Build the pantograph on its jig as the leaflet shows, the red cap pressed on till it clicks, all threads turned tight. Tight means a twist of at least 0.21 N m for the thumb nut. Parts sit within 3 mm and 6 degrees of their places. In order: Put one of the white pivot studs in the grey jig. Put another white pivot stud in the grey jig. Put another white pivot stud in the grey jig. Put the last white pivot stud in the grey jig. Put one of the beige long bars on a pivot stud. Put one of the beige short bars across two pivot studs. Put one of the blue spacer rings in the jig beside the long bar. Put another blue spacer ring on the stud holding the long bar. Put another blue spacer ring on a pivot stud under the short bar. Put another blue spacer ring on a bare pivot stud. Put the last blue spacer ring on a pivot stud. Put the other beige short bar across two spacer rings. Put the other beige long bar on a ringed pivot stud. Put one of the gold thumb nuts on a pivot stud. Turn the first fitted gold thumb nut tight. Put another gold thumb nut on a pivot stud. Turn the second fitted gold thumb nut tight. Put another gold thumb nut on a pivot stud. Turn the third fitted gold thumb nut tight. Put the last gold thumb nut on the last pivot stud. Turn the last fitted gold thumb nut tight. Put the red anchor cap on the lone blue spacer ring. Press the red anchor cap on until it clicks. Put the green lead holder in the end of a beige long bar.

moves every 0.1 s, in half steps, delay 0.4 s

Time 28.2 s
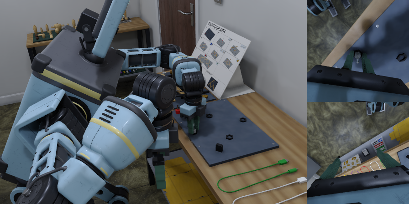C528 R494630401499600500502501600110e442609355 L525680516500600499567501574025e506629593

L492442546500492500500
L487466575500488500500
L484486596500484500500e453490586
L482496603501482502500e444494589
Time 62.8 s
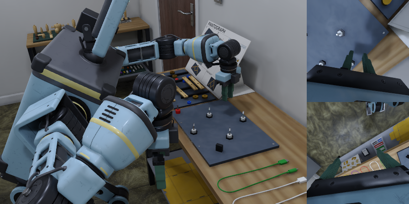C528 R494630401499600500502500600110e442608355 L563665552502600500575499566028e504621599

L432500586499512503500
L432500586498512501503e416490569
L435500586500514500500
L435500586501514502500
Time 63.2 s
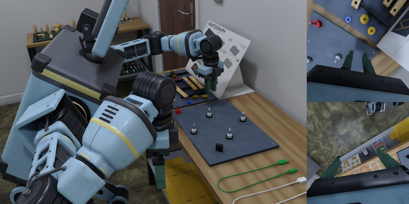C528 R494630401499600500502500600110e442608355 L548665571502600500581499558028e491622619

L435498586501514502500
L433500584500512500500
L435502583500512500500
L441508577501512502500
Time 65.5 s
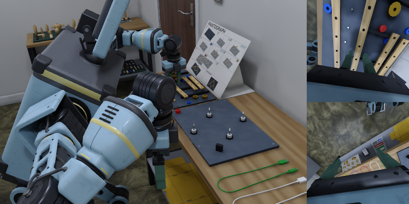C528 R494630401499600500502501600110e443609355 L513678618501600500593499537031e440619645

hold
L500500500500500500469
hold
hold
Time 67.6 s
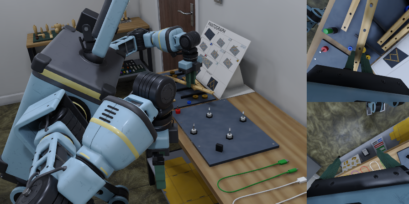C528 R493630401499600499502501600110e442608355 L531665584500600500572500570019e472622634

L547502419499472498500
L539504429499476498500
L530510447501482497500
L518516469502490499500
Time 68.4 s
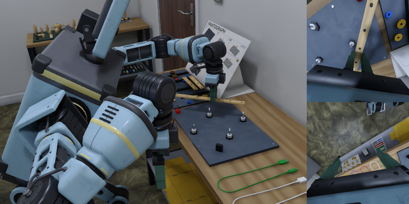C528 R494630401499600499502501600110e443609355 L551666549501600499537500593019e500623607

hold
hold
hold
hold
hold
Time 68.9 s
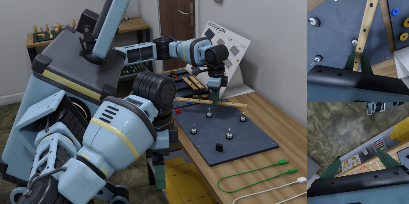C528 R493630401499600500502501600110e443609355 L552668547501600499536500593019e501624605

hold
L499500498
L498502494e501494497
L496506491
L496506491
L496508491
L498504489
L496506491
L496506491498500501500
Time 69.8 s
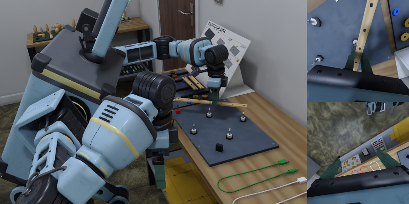C528 R493630401499600500502500600110e442608355 L551668546501600499536500593019e501623605

L498508494494500502500
L501510497491498504500
L500510500489498505500
L500510500488500503500
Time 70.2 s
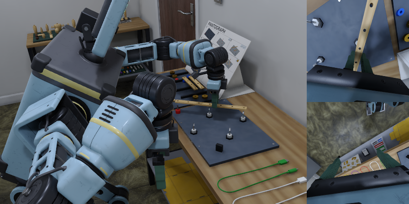C528 R493630401499600500502501600110e442608355 L550669544501600499536500593019e501624604

L498510501488500503500
L498510501489500505500
L501508502
L501506502
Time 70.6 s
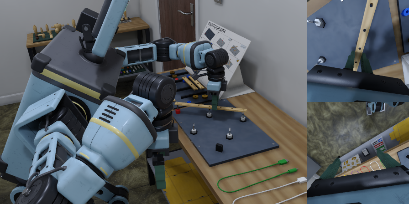C528 R494630401499600500502501600110e442608355 L550671543498600493535507594019e501626605

L501504502
L500506500502502499500
L500506500509502496500
L500506500516502492500
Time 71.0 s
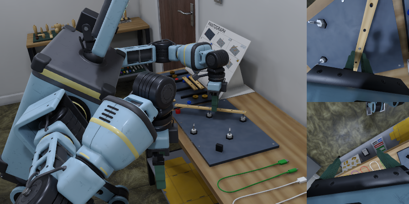C528 R493630401499600500502501600110e442608355 L550674543495599486535515593019e499628607

L500508500514502493500
L500510500508500497500
L500510500506500498500
L500512500506500498500
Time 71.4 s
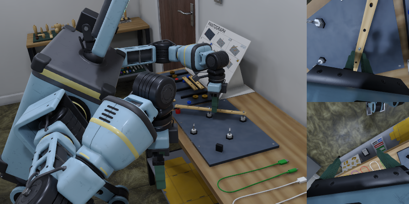C528 R493630401499600499502501600110e442608355 L550675543496599489535512593019e500628606

L499512498
L499510498502500499500
L500508500
hold
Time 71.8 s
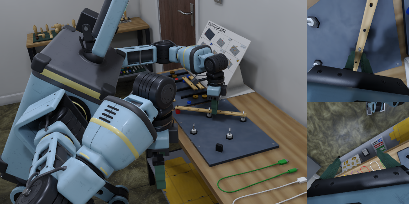C528 R494630401499600499502501600110e442608355 L550677543500600497535503594019e501628604

hold
L500502500500500500510
L500502500500500500509
hold
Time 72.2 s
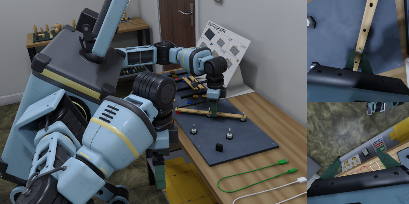C528 R493630401499600499502501600110e442608355 L550679543501600499535501594019e501629604

hold
L500494500
L500472500
L501450504e502470503
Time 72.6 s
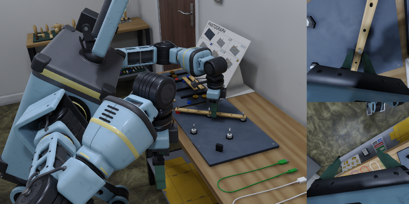C528 R494630401499600500502501600110e442608355 L550679543501600499535501594029e501629604

L497438521500506500500
L495440544500514500500
L492460575500524500500
L487484597500530500500
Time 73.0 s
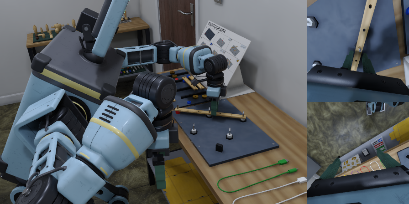C528 R494630401499600499502501600110e442608355 L550675543501600499535501594028e501628604

L485498605500534500500
L487500607501534502500
L487500607501534502500e447494554
L487500607500534500500e445492551
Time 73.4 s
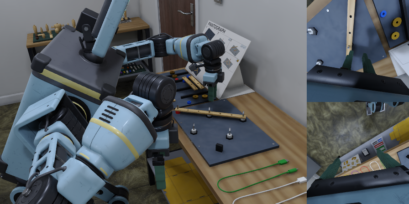C528 R494630401499600500502500600110e442608355 L549665555501600499547500588028e497622610

L487500607500534500500e443494547
L487500607500534500497e445496541
L488500606502534499500e449494536
L488500606502534499500
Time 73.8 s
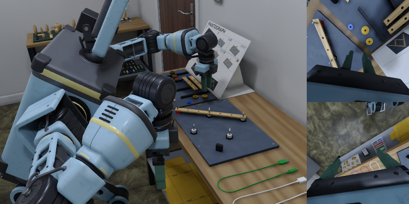C528 R494630401499600500502500600110e442608355 L546665579501600499568500573028e486622624

L485502605501534502500
L488502601501534502500
L488514587500530500500
L490522569502522499500
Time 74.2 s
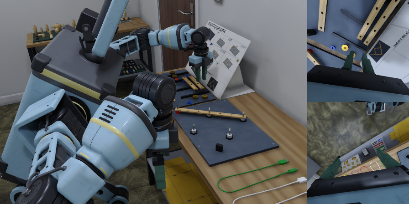C528 R493630401499600500502501600110e442608355 L543665602501600499585499553025e474620633

L496526541502514499500
L499524517
L501516504
hold
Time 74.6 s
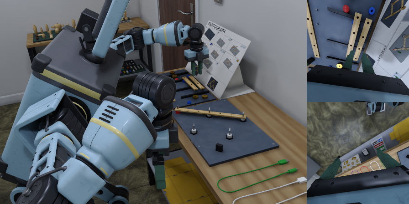C528 R494630401499600500502500600110e442609355 L541667623501600499595499533025e465621638

hold
hold
hold
hold
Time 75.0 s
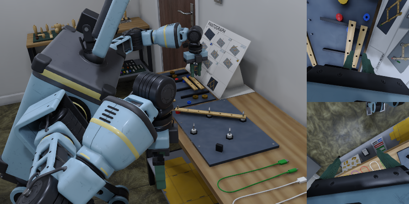C528 R494630401499600500502501600110e442609355 L541671627501600500596499528025e463622639

hold
L502516499
L502532499
L502538499
L500534500500502500500
L500528500
L500518500
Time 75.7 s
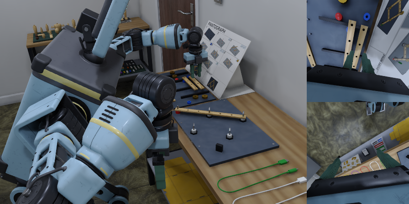C528 R493630401499600500502501600110e442609355 L541673626501600500596499529025e463622639

L500508500
hold
L500500500500500500475
hold
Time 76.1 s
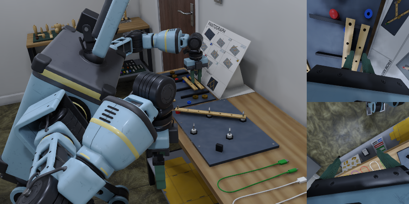C528 R493630401499600500502501600110e442609355 L541680626501600500596499528025e463624639

hold
hold
L501498502
L501484502
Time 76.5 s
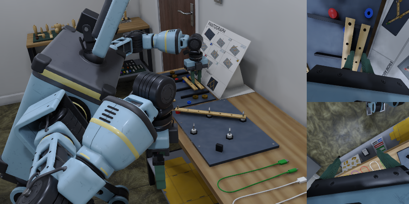C528 R493630401499600500502501600110e442609355 L541680626501600500596499528019e463624639

L501474504e498488501
L502490506e500492500
L503512508e502500499
L503520505
L502514503
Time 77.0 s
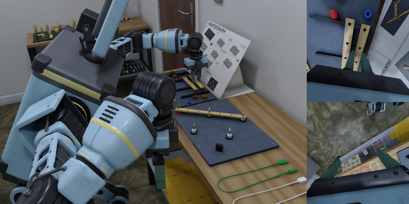C528 R494630401499600499502501600110e442609355 L541678626501600500596499528019e463624638

L500506500
hold
hold
hold
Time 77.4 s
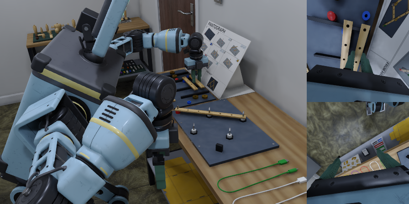C528 R494630401499600499502501600110e442608355 L542680628501600500596499528019e464623638

L500500500500500500510
L500500500500500500509
hold
hold
L500490500
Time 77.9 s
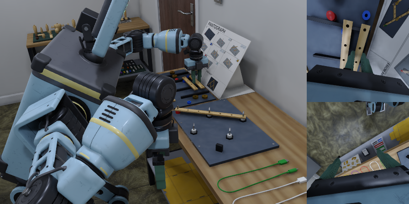C528 R493630401499600500502501600110e442608355 L542680628501600500596499528019e464624638

L500474500
L493456497
L482446495500498500500
L470456491
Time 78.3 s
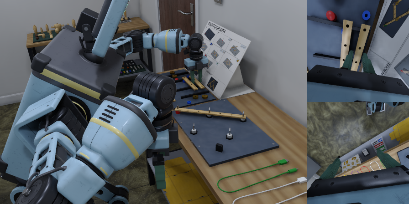C528 R493630401499600500502501600110e442608355 L542680628501600500596499528028e464624638

L461480488500496500500
L463502488
L477512494
L491512497
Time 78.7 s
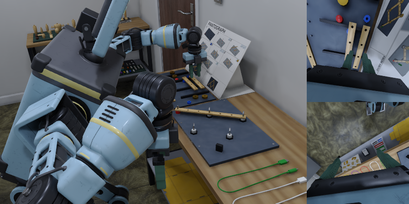C528 R494630401499600500502501600110e442608355 L539671627501600500596499529028e462622639

hold
hold
hold
hold
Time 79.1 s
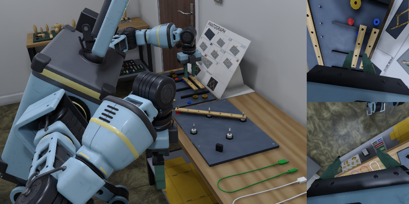C528 R493630401499600500502501600110e442608355 L533671625502600500595498530028e456621642

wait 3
L500516500
L498530501
L498536501
L500532500
L500526500
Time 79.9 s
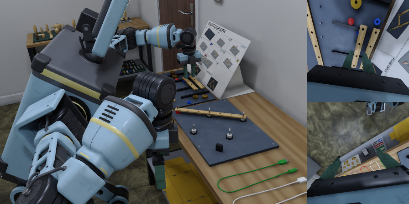C528 R493630401499600500502501600110e442608355 L533672625502600500595499530028e456621642

L500516500
L500508500
hold
hold
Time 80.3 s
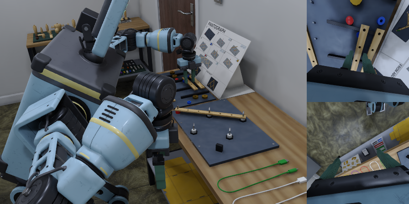C528 R493630401499600500502501600110e442608355 L532679625501600500595499530028e456622642

L500500500500500500472
hold
hold
hold
L500496500
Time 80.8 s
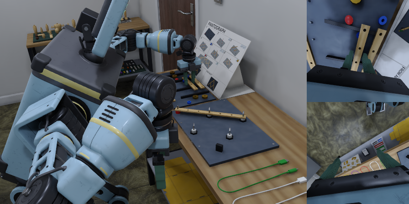C528 R493630401499600500502501600110e442608355 L532681625501600500595499530028e456623642

L500474500
L501450497500498500500
L501436480500494500500
L504436459500492500500e518484495
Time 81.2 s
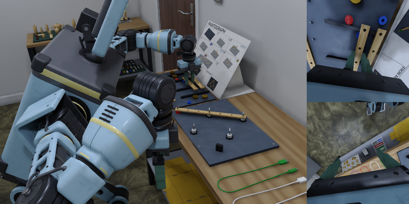C528 R493630401499600500502501600110e442608355 L532681625501600500595499530019e456623642

L505456432501486502500e529486490
L506478407498480501500
L507494395498478501500
L507500395500476500500
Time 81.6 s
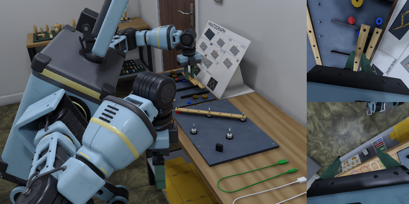C528 R493630401499600499502501600110e442608355 L532671623502600500595498532019e456621642

L507500395500476500500
L507500395498476501500
L506500393498478501500
L507500395500478500500e561500458
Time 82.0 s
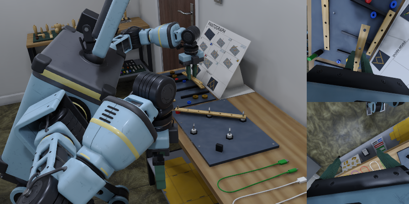C528 R493630401499600499502501600110e442609355 L534665605501600500590499544019e463620639

L507500395499476498500e560498453
L509500394499476498500e561500448
L507502395500476500500e561504443
L507500395500476500500e561502436
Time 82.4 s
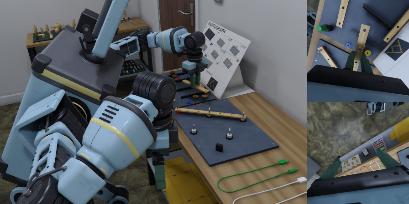C528 R494630401499600499502501600110e442609355 L535665582500600500581500559019e476622632

L507500395498478501500e558502431
L506500393498478501500e554502426
L506500393500476500500e551500421
L507500395499476498500
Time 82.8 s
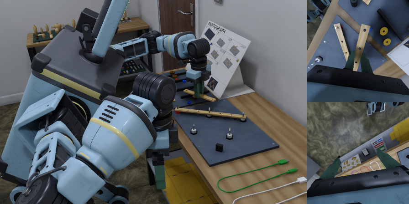C528 R493630401499600499502501600110e442608355 L536665559501600500569500573019e489622620

L507500395499478498500
L507500397500478500500
L506502407500480500500
L507506423499484498500
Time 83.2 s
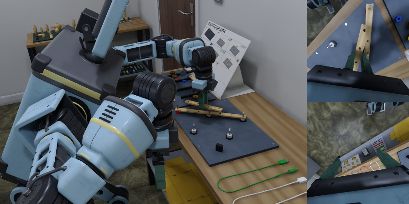C528 R493630401499600499502501600110e442609355 L537665535500600500555500583019e502622604

L504512447499488498500e511496455
L502512470e506500472
L500508488500498500500e500504493
hold
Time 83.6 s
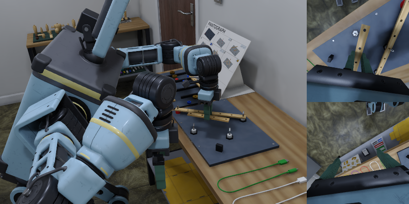C528 R494630401499600499502501600110e442609355 L539665513500600500541500591019e510622585

hold
hold
hold
hold
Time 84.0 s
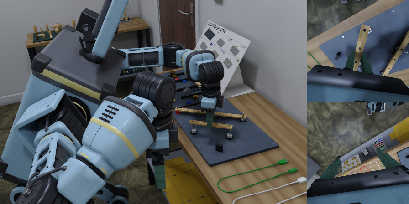C528 R493630401499600499502501600110e442608355 L539667505500600499535501594019e511623578

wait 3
L501500502
L503502505
L504504509
L505506511
L504506509
L504504509
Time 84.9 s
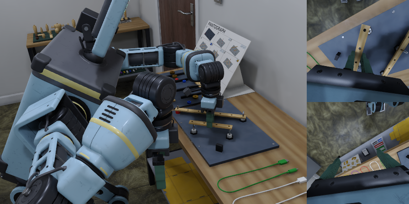C528 R493630401499600500502501600110e442608355 L539668506500600499535500594019e511623578

L504504509
L504504509
L502504511
L503506508496500501500
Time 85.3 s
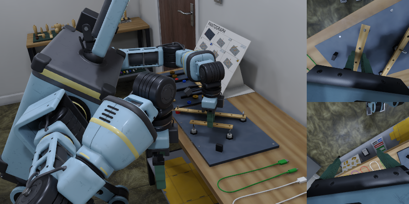C528 R494630401499600500502501600110e442608355 L540669508500600499535501594019e511623579

L502508503491500504500
L500510500489500505500
L500512500486500504500
L498510501484500505500
